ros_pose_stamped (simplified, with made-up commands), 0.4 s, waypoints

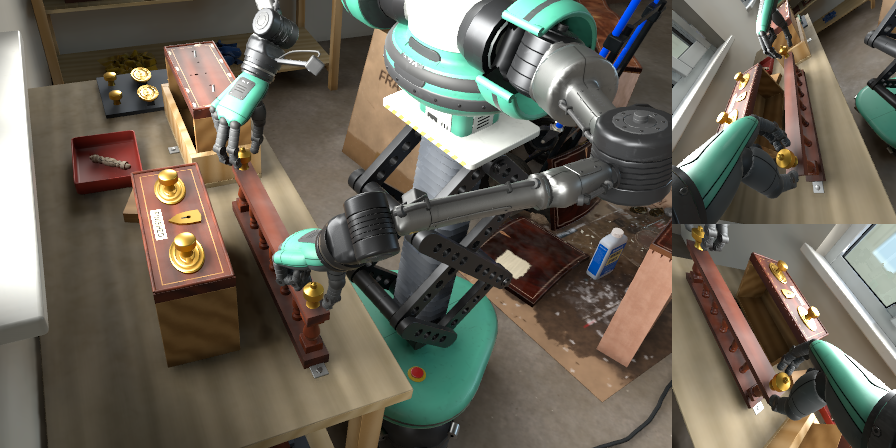R 441 -60 143, 0 0 -100, 94 35 0, 39, tips 15 20 125, 24 73 126, 6 74 126, -10 40 62, -21 39 56. L 507 283 140, -1 1 -100, -17 99 1, 38, tips 15 -20 124, 24 -73 125, 7 -73 125, -10 -41 62, -22 -40 56. Camera 838 775 773, -45 -61 -65, -83 55 6
right_pose: {position: {x: 0.4413, y: -0.0601, z: 0.1430}, orientation: {x: 0.572, y: 0.820, z: 0.000, w: 0.003}}
right_gripper: {position: 0.0386}
right_thumb: {thumb_x: 0.0149, thumb_y: 0.0199, thumb_z: 0.1247}
right_index: {index_x: 0.0239, index_y: 0.0733, index_z: 0.1257}
right_middle: {middle_x: 0.0061, middle_y: 0.0737, middle_z: 0.1256}
right_ring: {ring_x: -0.0100, ring_y: 0.0400, ring_z: 0.0620}
right_little: {little_x: -0.0214, little_y: 0.0391, little_z: 0.0556}
left_pose: {position: {x: 0.5071, y: 0.2833, z: 0.1397}, orientation: {x: 0.084, y: -0.996, z: -0.005, w: 0.005}}
left_gripper: {position: 0.0379}
left_thumb: {thumb_x: 0.0151, thumb_y: -0.0199, thumb_z: 0.1236}
left_index: {index_x: 0.0236, index_y: -0.0726, index_z: 0.1251}
left_middle: {middle_x: 0.0065, middle_y: -0.0730, middle_z: 0.1249}
left_ring: {ring_x: -0.0098, ring_y: -0.0412, ring_z: 0.0618}
left_little: {little_x: -0.0218, little_y: -0.0400, little_z: 0.0560}

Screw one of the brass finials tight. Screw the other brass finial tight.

right_pose: {position: {x: 0.4434, y: -0.0604, z: 0.1428}, orientation: {x: 0.308, y: 0.951, z: 0.002, w: 0.002}}
right_thumb: {thumb_x: 0.0152, thumb_y: 0.0200, thumb_z: 0.1247}
right_index: {index_x: 0.0237, index_y: 0.0734, index_z: 0.1256}
right_middle: {middle_x: 0.0056, middle_y: 0.0742, middle_z: 0.1254}
right_ring: {ring_x: -0.0100, ring_y: 0.0401, ring_z: 0.0649}
right_little: {little_x: -0.0211, little_y: 0.0390, little_z: 0.0579}
left_pose: {position: {x: 0.5074, y: 0.2828, z: 0.1409}, orientation: {x: 0.377, y: -0.926, z: 0.002, w: 0.001}}
left_gripper: {position: 0.0373}
left_thumb: {thumb_x: 0.0152, thumb_y: -0.0202, thumb_z: 0.1237}
left_index: {index_x: 0.0235, index_y: -0.0728, index_z: 0.1250}
left_middle: {middle_x: 0.0065, middle_y: -0.0726, middle_z: 0.1248}
left_ring: {ring_x: -0.0098, ring_y: -0.0411, ring_z: 0.0646}
left_little: {little_x: -0.0216, little_y: -0.0397, little_z: 0.0577}
